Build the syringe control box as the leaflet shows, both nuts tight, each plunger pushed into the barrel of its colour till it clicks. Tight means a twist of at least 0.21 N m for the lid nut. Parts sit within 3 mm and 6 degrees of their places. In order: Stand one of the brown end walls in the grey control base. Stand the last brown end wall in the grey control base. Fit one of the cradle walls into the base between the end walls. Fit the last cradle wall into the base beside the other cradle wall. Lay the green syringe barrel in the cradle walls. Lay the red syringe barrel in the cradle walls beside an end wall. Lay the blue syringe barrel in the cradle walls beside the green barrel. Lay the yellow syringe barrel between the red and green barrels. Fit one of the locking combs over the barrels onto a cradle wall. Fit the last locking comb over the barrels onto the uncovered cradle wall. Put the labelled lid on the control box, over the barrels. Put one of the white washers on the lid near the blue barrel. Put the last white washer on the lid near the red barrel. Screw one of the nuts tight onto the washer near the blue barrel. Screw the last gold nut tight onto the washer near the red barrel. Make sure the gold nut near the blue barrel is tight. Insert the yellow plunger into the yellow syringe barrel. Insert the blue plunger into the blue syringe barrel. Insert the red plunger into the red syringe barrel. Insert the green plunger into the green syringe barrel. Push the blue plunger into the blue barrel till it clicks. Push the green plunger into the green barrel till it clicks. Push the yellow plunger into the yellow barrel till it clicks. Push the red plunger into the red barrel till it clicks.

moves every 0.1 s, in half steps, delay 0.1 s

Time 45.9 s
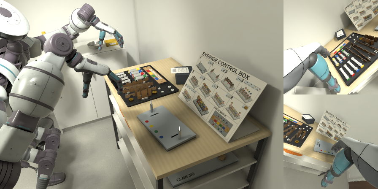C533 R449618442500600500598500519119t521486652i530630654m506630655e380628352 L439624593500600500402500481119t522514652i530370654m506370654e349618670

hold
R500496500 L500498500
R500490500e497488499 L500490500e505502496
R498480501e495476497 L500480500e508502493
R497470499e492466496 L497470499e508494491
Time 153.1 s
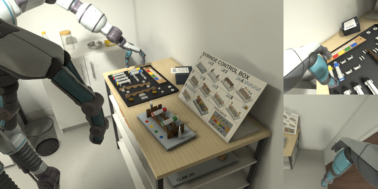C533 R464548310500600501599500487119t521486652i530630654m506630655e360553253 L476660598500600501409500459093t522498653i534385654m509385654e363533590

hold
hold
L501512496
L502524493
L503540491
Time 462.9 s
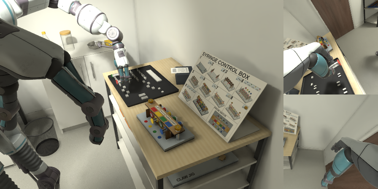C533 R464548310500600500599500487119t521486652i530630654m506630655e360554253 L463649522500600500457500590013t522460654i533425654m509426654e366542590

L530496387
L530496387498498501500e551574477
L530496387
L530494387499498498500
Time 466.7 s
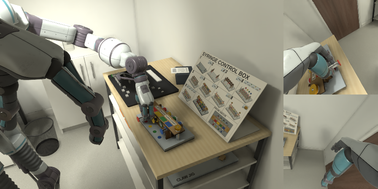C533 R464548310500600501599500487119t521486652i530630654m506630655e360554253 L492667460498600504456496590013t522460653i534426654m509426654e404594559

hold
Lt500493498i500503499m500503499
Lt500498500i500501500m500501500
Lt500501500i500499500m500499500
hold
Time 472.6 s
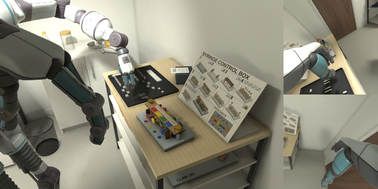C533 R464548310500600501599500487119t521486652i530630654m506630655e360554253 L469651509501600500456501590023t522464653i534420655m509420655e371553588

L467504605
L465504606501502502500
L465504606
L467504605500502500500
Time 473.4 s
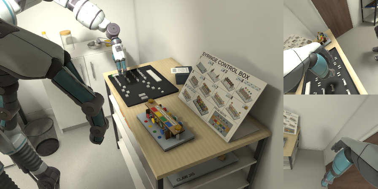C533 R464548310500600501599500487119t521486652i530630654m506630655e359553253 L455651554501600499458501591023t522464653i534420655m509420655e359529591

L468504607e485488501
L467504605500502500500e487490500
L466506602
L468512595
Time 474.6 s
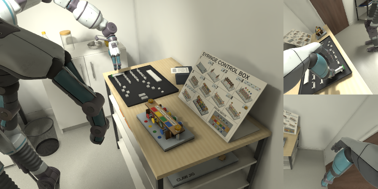C533 R464548310500600501599500487119t521486652i530630654m506630655e360554253 L443660592501600500460500592023t522464653i534420655m509420655e358532591

L500502500
hold
hold
hold
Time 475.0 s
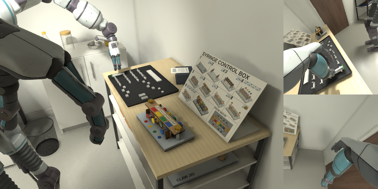C533 R464548310500600501599500487119t521486652i530630654m506630655e360554253 L443660592501600500460500592023t522464653i534420655m509420655e358532591

L499510498
L499524498
L499540498
L500548500
L500544500
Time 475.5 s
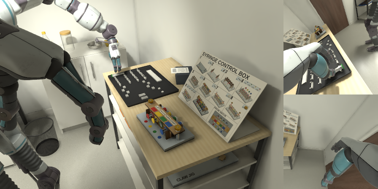C533 R464548310500600501599500487119t521486652i530630654m506630655e360554253 L442665592501600500460500592023t522464653i534420655m509420655e359535591

L502536499
L500526500
L499518498
L500508500
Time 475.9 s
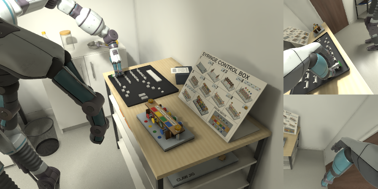C533 R464548310500600500599500487119t521486652i530630654m506630655e360554253 L443673592501600500460500592023t522464653i534420654m509420655e362540591

hold
L500502500
Li500498501
Lt500498500i500500501m500502500
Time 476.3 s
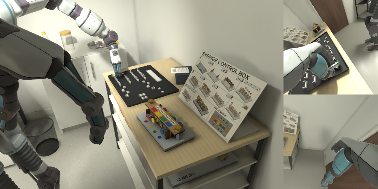C533 R464548310500600501599500487119t521486652i530630654m506630655e360554253 L443674592501600500460500592022t522464653i534422654m509420655e362541591

Lt500494500i500504501m500505500
Li500505500m500505500
Lt500499500i500507500m500505500
Lm500505500
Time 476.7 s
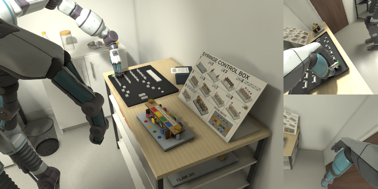C533 R464548310500600501599500487119t521486652i530630654m506630655e360554253 L442674592501600500460500592016t522461654i534425655m509424655e362541591

Li500501499m500506500
Lt500493498i499503498m500501499
Lt500488497i499504498m499501498
Lt501486497i499506499m499502498
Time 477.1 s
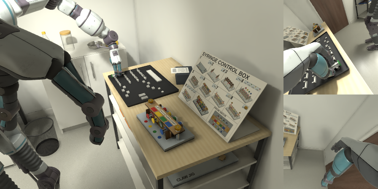C533 R464548310500600501599500487119t521486652i530630654m506630655e360554253 L443674592501600500460500592015t522463654i534427655m510428655e362541591

hold
Lt501492498i499505499m500503499
hold
Lt501491497m500504498
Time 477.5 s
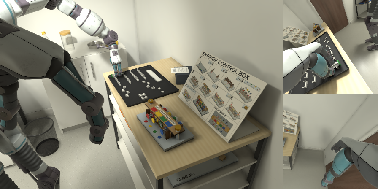C533 R464548310500600501599500487119t521486652i530630654m506630655e360554253 L442674592501600500460500592014t521460654i534426655m509426655e362541591

Lt501491498m500503498
L500494500
L500484500m500503499
L500478500
L500474500
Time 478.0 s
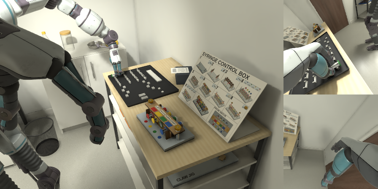C533 R464548310500600500599500487119t521486652i530630654m506630655e360554253 L442672592501600500460500592014t521460654i534427655m509426654e362540591

L499460498
L501440497
L504420488
L507414470
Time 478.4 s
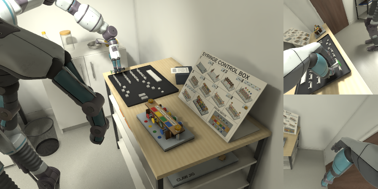C533 R464548310500600500599500487119t521486652i530630654m506630655e360554253 L443664592501600501460500592014t521460654i534427655m509426655e359534591

L517434437
L527464409498498501500
L535488394
L536494391
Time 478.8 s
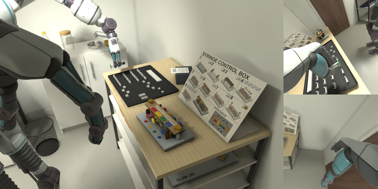C533 R463548310500600501599500487119t521486652i530630654m506630655e360554253 L446650580501600501460500592014t521460654i534427655m509426655e355525591

L533498390t501492498
L533496390499498498500t501491497m499504498
L532496393t501492498
L533496390498498501500t501491498
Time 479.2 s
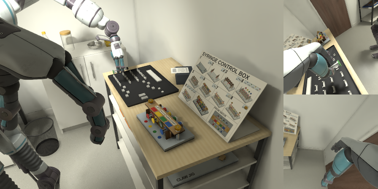C533 R464548310500600500599500487119t521486652i530630654m506630655e360554253 L453650557500600501459499591014t521460654i534427655m509426655e358527591

L533498390t501492498m500503499
L535496389
L534496392499498498500
L534496392
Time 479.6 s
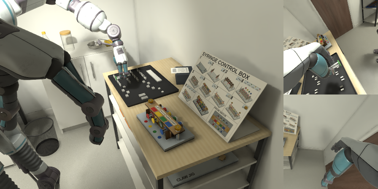C533 R464548310500600500599500487119t521486652i530630654m506630655e360554253 L460649534500600500458500591014t521460654i534427655m509426654e363536590

L533496390t501491498
L533496390t501492498
L533496390500498500500
L533498390
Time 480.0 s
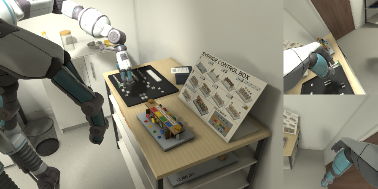C533 R464548310500600500599500487119t521486652i530630654m506630655e360554253 L467649511500600500457500590014t521460654i534427655m509426654e370551588

L533498390
L533496390499498498500t501491498m500504498
L534496392t501492498
L534496392t501491498
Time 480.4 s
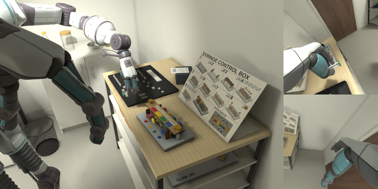C533 R464548310500600500599500487119t521486652i530630654m506630655e360554253 L474648487500600500456499590014t521460654i534427655m509426654e381569582

L533498390498498501500t501492498m499503499e567564447
L533498390t501491498
L534496392t501490498i499506498
L531498391t502489497m500504498
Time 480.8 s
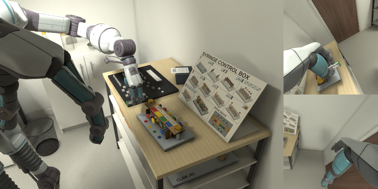C533 R464548310500600500599500487119t521486652i530630654m506630655e360553253 L482648464499600500455500589014t521460654i534427655m509426654e395583570

L533496390501498497500m500505498
L533500395
L525524416499498498500
L517546444
